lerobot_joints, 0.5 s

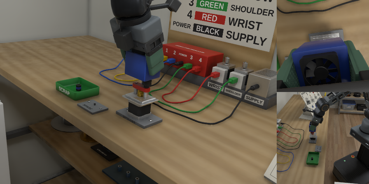R joints 11 23 97 -12 40 31, 578 -131 1015, 33 -20 -92, -56 -83 -2, 62. Torso joints 486. Camera -60 -227 1193, 92 15 -36, 18 -98 7
{"j1.pos": 11.5, "j2.pos": 23.1, "j3.pos": 96.6, "j4.pos": -12.2, "j5.pos": 39.7, "j6.pos": 31.0, "grip.pos": 66, "t1.pos": 485.8}

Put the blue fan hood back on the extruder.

{"j1.pos": 11.5, "j2.pos": 26.7, "j3.pos": 98.2, "j4.pos": -13.1, "j5.pos": 35.5, "j6.pos": 32.4, "grip.pos": 55, "t1.pos": 485.8}
